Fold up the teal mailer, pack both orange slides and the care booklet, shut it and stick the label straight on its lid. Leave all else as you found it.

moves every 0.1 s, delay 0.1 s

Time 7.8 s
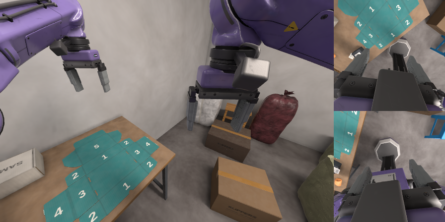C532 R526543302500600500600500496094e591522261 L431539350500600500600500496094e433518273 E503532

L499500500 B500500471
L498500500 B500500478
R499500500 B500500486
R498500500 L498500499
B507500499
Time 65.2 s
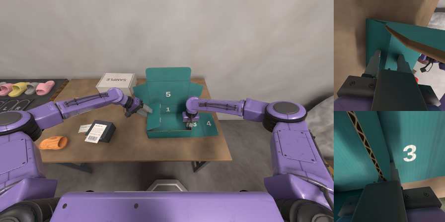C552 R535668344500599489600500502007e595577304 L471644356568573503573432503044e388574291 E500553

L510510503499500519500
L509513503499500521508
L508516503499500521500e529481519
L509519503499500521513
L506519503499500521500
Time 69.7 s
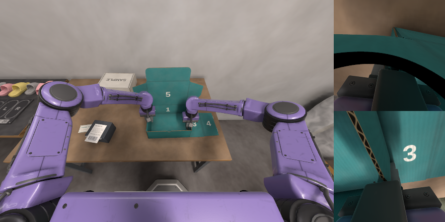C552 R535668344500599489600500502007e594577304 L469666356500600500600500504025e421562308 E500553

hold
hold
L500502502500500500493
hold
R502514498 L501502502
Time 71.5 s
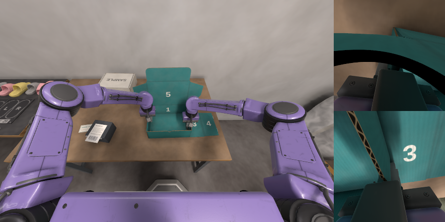C552 R535668345500599489600500502007e594578304 L469666357500600501600500504013e422562309 E500553

L501521502499500500505
hold
L501518502500500500507
hold
L501517502
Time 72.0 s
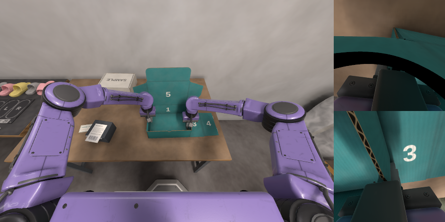C552 R535668345500599490600500502007e594578305 L469667357500600500600500504014e422563310 E500553

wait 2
R501510498 L501515502
R501507498 L501512502
hold
R501503498498501500518
R501485499501500500500
R501464501504499500500 L501512502499500500500
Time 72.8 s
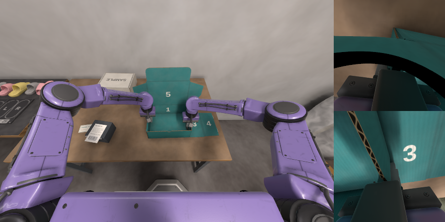C552 R535668343500599489600500502024e595576303 L469667356500600501600500504014e422562309 E500553

R500446505507499500500e516469490
R503444505507499500500e515471489
R516453510505499500500e520479485
R532465515503499500500e523486482
R546479519e525494480
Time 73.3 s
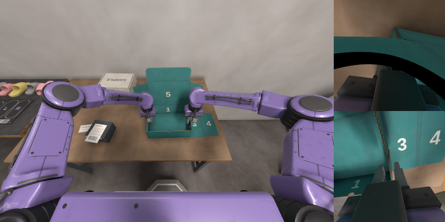C552 R536647344500600499600500503025e601566299 L469667356500600500600500504014e422563309 E500553

R554490520500500500497e524499480
R558497518e524503479
R559501516499500500495e523506479
R560505512e522507478
R560510509500500499495e520509479
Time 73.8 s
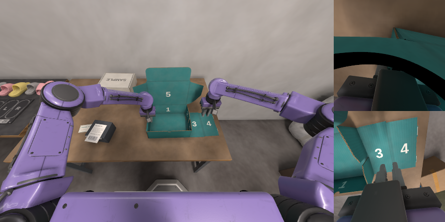C552 R560640351499600500600501504017e613565290 L469667356500600500600500504014e422563309 E500553

R558516507500500499500e517510481
R554523506500500499488e514513484
R540537504
R525546503
R511537503
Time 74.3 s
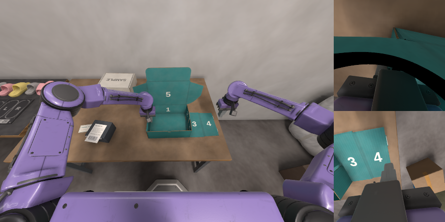C552 R585648353500600500600500504000e620570281 L469667356500600500600500504014e422563309 E500553

R504520503
R500506503
hold
hold
R499521502
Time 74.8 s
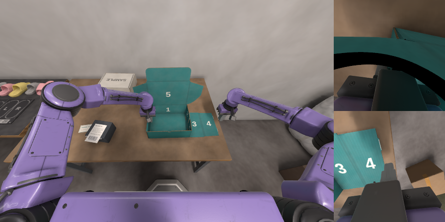C552 R587657353500600501600500504000e620573282 L469667356500600500600500504014e422563309 E500553

R498538501499500500500
R498541501
R498528502
R497514503e498509502
R496507502e499505501
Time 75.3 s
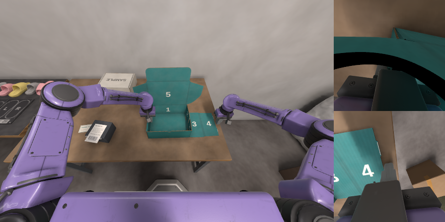C552 R587669353500600500600500504000e617577285 L469667356500600500600500504014e422563309 E500553

R494504503
R494504502
R494501502
R495498502499500501500
R497493503500500502500
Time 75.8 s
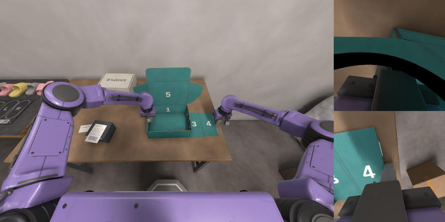C552 R585669353501600500600499504000e617578286 L469667356500600500600500504014e422563309 E500553

R497489503500500503500
R495485503500500505500
R493483503499500508500
R490481503499500512500
R487479503499500515500
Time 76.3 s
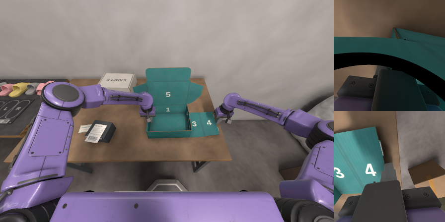C552 R584664353496600500600504504000e618576284 L469667356500600500600500504014e422563309 E500553

R482478503499500517500
R476477503499500519500
R469481502499500520500e504505493
R463486502499500521500
R463498502499500521500
